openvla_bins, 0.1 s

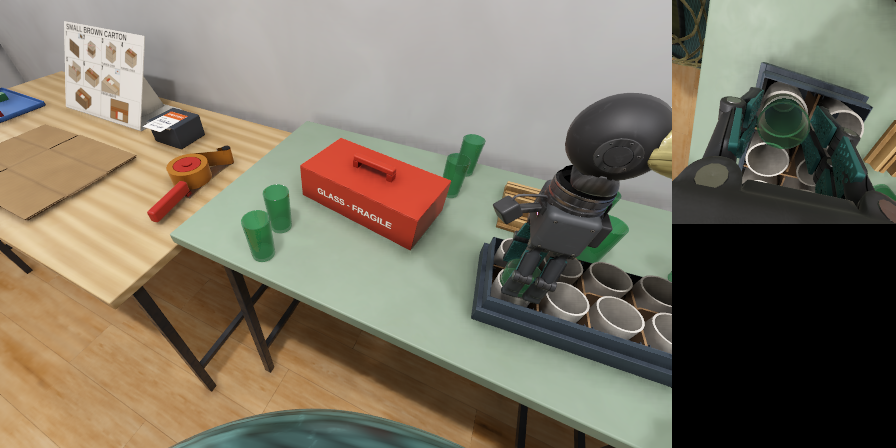R 289 75 491, 0 71 70, 38 -65 66, 56. Base. Camera 497, 0 -71 -70

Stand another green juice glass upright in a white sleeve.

128 123 123 128 128 128 145 128 128 128
